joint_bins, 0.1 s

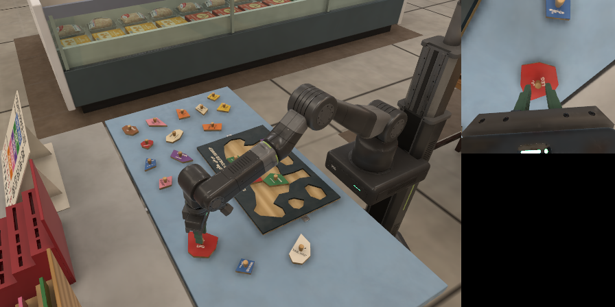R joints -7 69 36 0 76 49, 784 26 52, 0 0 -100, 66 75 0, 28. Torso joints 430. Base. Camera 1024 684 945, -36 -68 -64, -88 47 -1

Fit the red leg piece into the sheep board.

128 128 128 128 128 129 66 128 128 128 128
